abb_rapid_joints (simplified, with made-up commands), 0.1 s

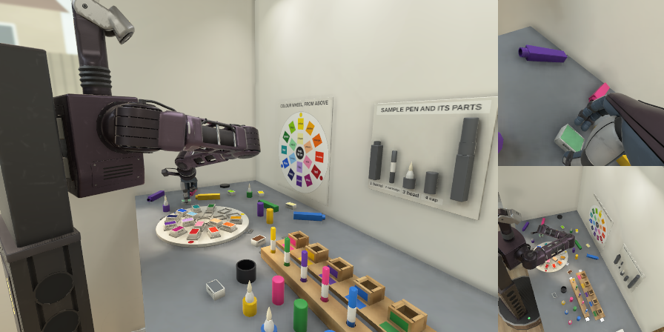R joints 81 9 -107 111 40 -57 67, 386 148 26, 0 0 -100, 61 79 0, 36, tips 12 15 105, 20 63 105, 6 64 105, -8 34 55, -18 33 50. Torso joints 619. Base. Camera -186 -688 349, 74 64 -19, 65 -76 -1
MoveAbsJ [81.4,9.3,-107.5,111.2,40.0,-57.0,67.1], v10, fine, tool0;
g_MoveTo 35.6;
Set_thumb [12.3,15.2,104.6];
Set_index [20.1,63.1,104.9];
Set_middle [5.6,63.7,105.1];
Set_ring [-8.5,34.3,54.9];
Set_little [-17.6,32.9,50.0];
Set_torso [619.2];
Set_base [0.0,0.0,0.0];

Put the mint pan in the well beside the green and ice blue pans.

MoveAbsJ [80.3,9.4,-107.9,110.9,38.1,-56.9,68.0], v50, fine, tool0;
g_MoveTo 26.1;
Set_thumb [12.3,20.1,104.6];
Set_index [20.1,59.2,104.9];
Set_middle [5.6,58.9,105.0];
Set_ring [-8.5,34.4,55.2];
Set_little [-17.2,32.9,50.1];
Set_base [-0.2,0.0,0.0];
